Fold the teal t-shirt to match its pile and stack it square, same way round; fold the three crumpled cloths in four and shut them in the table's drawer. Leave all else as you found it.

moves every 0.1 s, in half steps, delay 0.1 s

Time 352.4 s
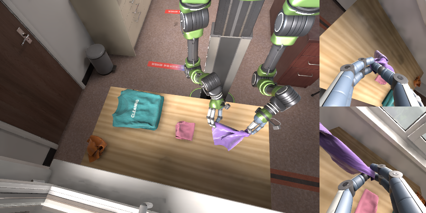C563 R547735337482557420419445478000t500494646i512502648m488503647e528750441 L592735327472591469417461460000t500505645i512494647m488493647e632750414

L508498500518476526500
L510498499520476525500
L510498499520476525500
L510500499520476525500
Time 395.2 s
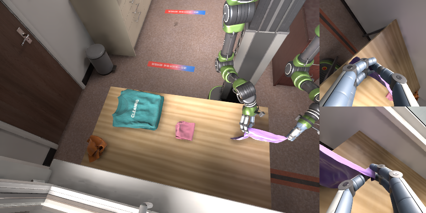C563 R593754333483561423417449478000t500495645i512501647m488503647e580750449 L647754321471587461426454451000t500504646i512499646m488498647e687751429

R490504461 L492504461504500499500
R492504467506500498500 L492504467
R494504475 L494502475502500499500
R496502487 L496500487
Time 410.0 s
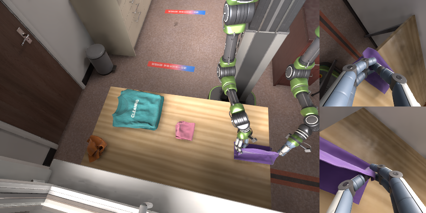C563 R591791314485571431415455472000t500495645i512501647m488503647e580748434 L647786308471588463426455450000t500504646i512499646m488498647e686750424

R496476482 L494462475
R496478482 L493464473
R495478478 L493468471
R495480478 L492470469
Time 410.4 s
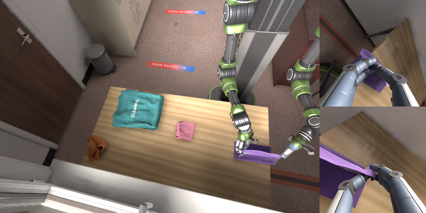C563 R591787311485571431416454472000t500495645i512501647m488503647e580748431 L646780303472588463425455450000t500504646i512499646m488498647e686750419

R495480477 L492472467
R493480477 L492470467
R493480479 L492472469
R495482483 L494476475
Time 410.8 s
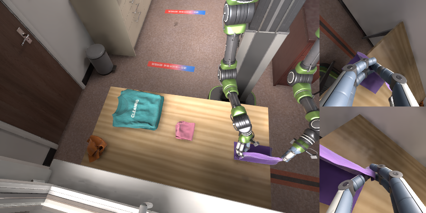C563 R590784307484571431416454472000t500495645i512501647m488503647e580746427 L645776298471588463426455450000t500504646i512499646m488498647e685749413

R499492496 L498494494
R501504510 L502510512
R503514522 L505524528
R504516526 L506528534
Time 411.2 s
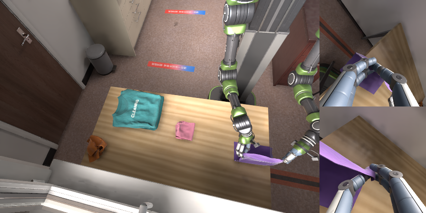C563 R590783306484571431416454472000t500495645i512501647m488503647e580746425 L645775296471589463425455450000t500504646i512499646m488498647e684748410

R504516526 L507530536
R503516524 L507530536
R503516524 L506530534
R503516524 L506530534
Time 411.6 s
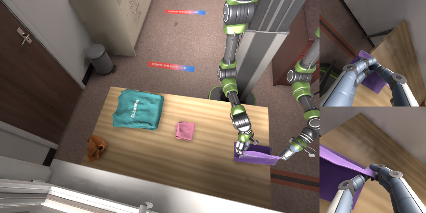C563 R590786310484571431416454472000t500495645i512501647m488503647e580747429 L646780302472588463426455450000t500504646i512499646m488498647e685750416

R504518526 L506530534
R505520528 L506530534
R506520525 L506530532
R504520526 L506532532
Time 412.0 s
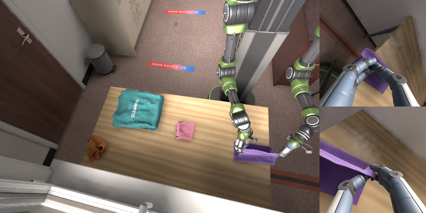C563 R591789314484571431416454472000t500495645i512501647m488503647e580748433 L647786307471588463426455450000t500504646i512499646m488498647e686750422

R504520526 L506532532
R503520524 L506532532
R505518522 L505526528
R504514518 L505520522
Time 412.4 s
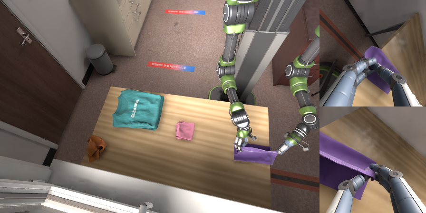C563 R592793318484571431416454472000t500495645i512501647m488503647e580749437 L648791312471588463426455450000t500504646i512499646m488498647e687751427

L502512514
hold
hold
L501498502
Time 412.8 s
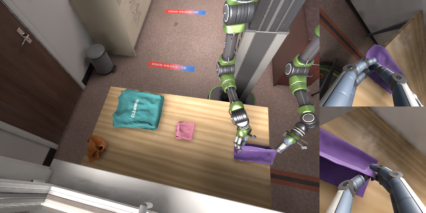C563 R592794319484571431416454472000t500495645i512501647m488503647e580749439 L648793314471588463426455450000t500504646i512499646m488498647e687751430

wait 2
R500500506 L503500510
R502502512499500498500 L506504519
R501502516 L508506527502500499500
R501502516 L509506529
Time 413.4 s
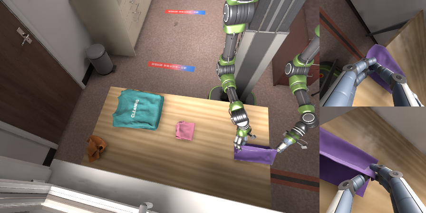C563 R592795320485571431416454472000t500495645i512501647m488503647e580749440 L649794315471588463426455450000t500504646i512499646m488498647e687751431

hold
L502502512
hold
L501498502
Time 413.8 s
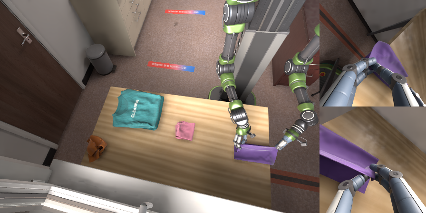C563 R592795322485570431415455472000t500495645i512501647m488503647e580750441 L650795319472589464425456450000t500504646i512499646m488498647e687751434

L501498502
hold
Rt500509495i500493496m500493496 Lt500491495i500505497m500507496
Rt500498499i500504499m500504499 Lt500503498i500494499m500496498
Rt500486500i500515500m500516500 Lt500516500i500484500m500485499
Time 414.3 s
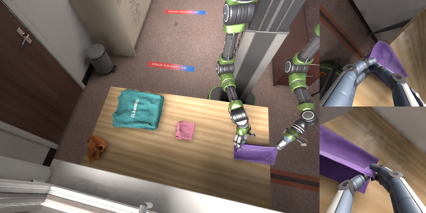C563 R592795321485571431415455472000t500495645i512501647m488503647e580750441 L650795319472589464425456450000t500504645i512499646m488498647e687751434

Rt500481501i500519500m500519500 Lt500520501i500478501m500484500
Rt500483501i500519500m500517500 Lt500519501i500482501m500480500
Rt500492500i500511500m500509500 Lt500509500m500488500
Ri500505500 Lt500503500
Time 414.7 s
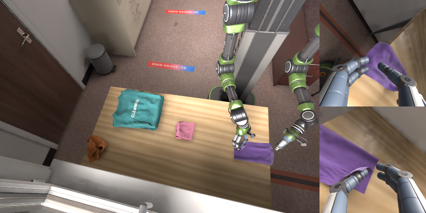C563 R592795321485571431415455472023t500478646i512518647m488519646e580750441 L650795319472589464425456450024t500522646i512480647m488482646e687751434

Ri500501500
hold
hold
hold
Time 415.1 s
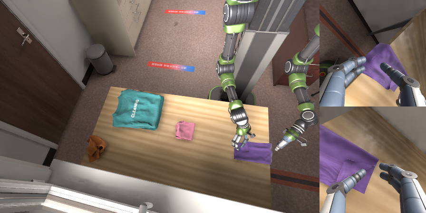C563 R592795321485571431415455472030t500476645i512523647m488523646e580750441 L650795319472589464425456450032t500525646i512476647m488476646e687751434

hold
hold
hold
hold
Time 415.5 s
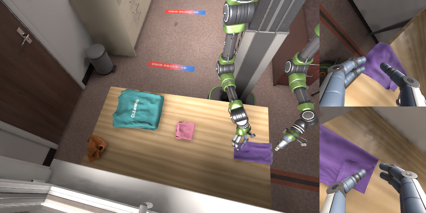C563 R592795321485571431415455472030t500476645i512523647m488523646e580750441 L650795319472589464425456450032t500525646i512476647m488476646e687751434

hold
R496492508501502497500 L505496503499500503500
R492486513503504495500 L512492505499502504500
R486476523503508491500 L519486509498504507500
R482470529505512488500 L526480511499508509500
R477464533504514486500 L531478511499510511500
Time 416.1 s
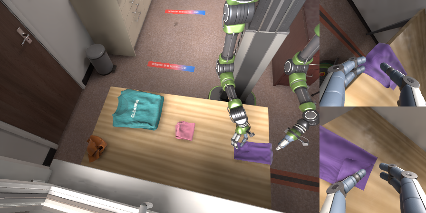C563 R591793324486572432413458474030t500476645i512523647m488523646e580750442 L652793319469588464426454451032t500525646i512476647m488476646e687751434

R474462531504514486500 L530478509499510511500
R471464528505514484500 L527482506499510511500
R468464525507516481500 L524484503497510509500
R467462521508518479500 L521486500495510510500
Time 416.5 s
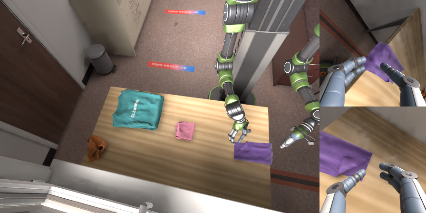C563 R587787329487575435408466480030t500476645i512523647m488523646e579750446 L657790321461585465426449456032t500525646i512476647m488476646e687751434

R464462520510518478500 L520486498495512510500
R464462518510518478500 L520484498495512510500
R464462518510518478500 L520484498492512509500
R464464518510518480500 L520486498492510509500
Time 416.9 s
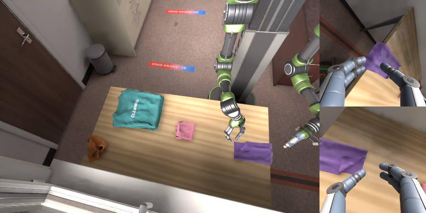C563 R581781332490580441403479488030t500476645i512523647m488523646e578750447 L660787320454582465427443462032t500525646i512476647m488476646e687751432

R464462520510518480500 L518486498494510508500
R464462520510518480500 L520486496495512510500
R464464520510516478500 L520486496495512510500
R469470516507514481500 L516488499494510508500
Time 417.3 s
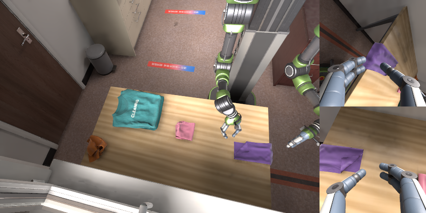C563 R575775335494584447400492498030t500476645i512523647m488523646e577750446 L663785319448578465428438469032t500525646i512476647m488476646e687751429

R475476514506512486500 L513490500495506506500
L506492500497504503500
L504496501
hold
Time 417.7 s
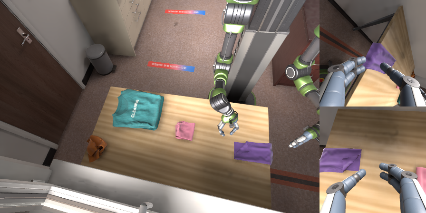C563 R571771337498586450400500503030t500476645i512523647m488523646e576750445 L665784319444575466429435474032t500525646i512476647m488476646e688751427

hold
hold
R509504495504506499500t500504500i500496500m500496500
R520510490507512496500t500505500i500495500m500495500
R536518480512520492500i500495500
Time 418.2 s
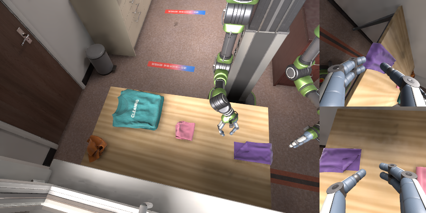C563 R571771337498587450400500504029t500477645i512522647m488523646e576750444 L665784319444575466429435474032t500525646i512476647m488476646e688751426

R547524475516526491500t500505500i500495500m500495500
R553528469520530490500t500505500i500495500m500495500
R557530467522532489500t500505500i500495500m500495500
R557530467522532489500t500505500i500495500m500495500
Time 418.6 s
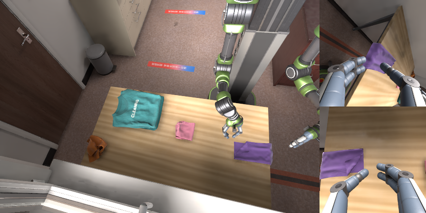C563 R578775333496591458402503518016t500483645i512516647m488516647e577750441 L665784319444575466429435474032t500525646i512476647m488476646e688751426

R555530468520532490500t500504500i500495500m500495500
R555530468520532490500t500503499i500497499m500497499
R555532468520532490500t500510496i500492497m500492497
R557532467522532489500t500502499i500498499m500498499
